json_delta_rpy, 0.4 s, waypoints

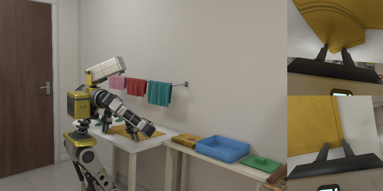R 345 -88 17, 41 7 -91, 16 -99 0, 44. L 225 195 16, -18 1 -98, -1 -100 0, 44. Base. Camera -672 -1644 649, 56 81 -16, 83 -56 4

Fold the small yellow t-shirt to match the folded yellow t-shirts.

{"right": {"position": {"x": 1.0, "y": -0.4, "z": -3.1}}, "left": {"position": {"x": -0.6, "y": 0.3, "z": -1.6}, "rotation": {"roll": -0.1, "pitch": -0.1, "yaw": 0.0}}}
